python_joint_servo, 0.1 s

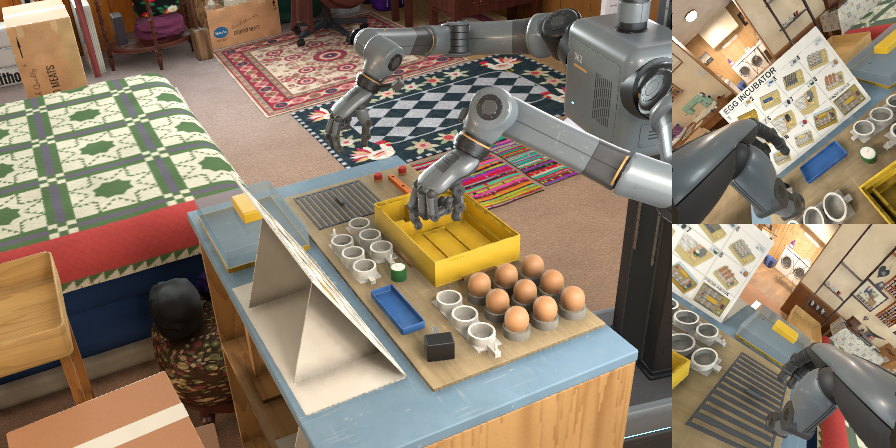R joints 58 61 -40 90 -118 73 -149, 644 -175 939, 0 0 -100, 99 10 0, 44, tips 17 16 124, 26 76 125, 6 77 125, -13 40 67. L joints 36 73 -20 117 57 -86 52, 591 317 996, -1 0 -100, -98 -18 1, 36, tips 17 -10 124, 27 -81 125, 6 -44 74, -13 -41 66. Torso joints 558. Base. Camera 950 1445 1704, -13 -85 -51, -98 20 -9
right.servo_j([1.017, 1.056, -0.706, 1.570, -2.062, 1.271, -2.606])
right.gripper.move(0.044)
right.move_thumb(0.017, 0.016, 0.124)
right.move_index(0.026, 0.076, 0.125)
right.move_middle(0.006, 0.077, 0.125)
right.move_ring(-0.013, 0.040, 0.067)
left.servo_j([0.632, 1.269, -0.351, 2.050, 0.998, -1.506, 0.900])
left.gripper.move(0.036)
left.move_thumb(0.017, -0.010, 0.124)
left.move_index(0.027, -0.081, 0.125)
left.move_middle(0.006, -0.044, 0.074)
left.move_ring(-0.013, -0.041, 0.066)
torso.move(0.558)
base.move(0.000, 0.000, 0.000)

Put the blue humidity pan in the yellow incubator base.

right.servo_j([0.995, 1.011, -0.734, 1.509, -2.083, 1.193, -2.656])
right.gripper.move(0.027)
right.move_thumb(0.017, 0.025, 0.124)
right.move_index(0.025, 0.065, 0.125)
right.move_middle(0.006, 0.065, 0.125)
left.servo_j([0.642, 1.172, -0.481, 1.962, 0.837, -1.444, 0.972])
left.gripper.move(0.038)
left.move_thumb(0.017, -0.009, 0.123)
left.move_index(0.028, -0.084, 0.125)
left.move_ring(-0.013, -0.040, 0.067)
